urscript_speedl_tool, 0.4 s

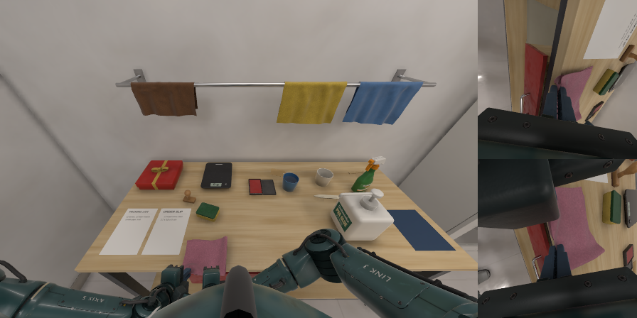R -96 652 186, -17 76 63, 0 -63 77, 2. L -181 655 191, 15 76 63, 1 -64 77, 4. Base. Head 0 38. Camera 1427, 0 62 79, 100 0 0

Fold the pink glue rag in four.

speedl(in_tool([0.000, -0.001, 0.000, 0.00, 0.00, 0.00]), a=5) # right
rq_move(185) # right
speedl(in_tool([0.000, 0.000, 0.000, 0.00, 0.00, 0.00]), a=5) # left
rq_move(186) # left
set_base([0.000, 0.000, 0.000])
set_head([0.00, 0.00])
